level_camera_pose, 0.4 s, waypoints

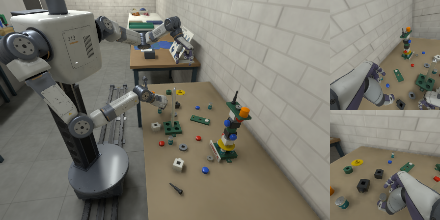R -17 601 887, -5 84 54, 100 0 9, 25, tips 15 19 124, 15 74 125, 6 44 75, -10 40 66, -22 39 60. L 117 347 947, -11 96 -27, -93 0 37, 39, tips 15 -10 125, 15 -84 125, 6 -44 75, -10 -40 67, -21 -39 60. Base. Camera 669, 1 59 81, 100 -3 0
R496650472495584554600500509025t500500500i500500500m500500500r500500500l500500500 L529587487489596473407500537039t500500500i500500500m500500500r500500500l500500500 B500500500

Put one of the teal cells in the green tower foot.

R496657472496584554600500509017t500506500i500496500r500500501 L529587487489596473407500537040
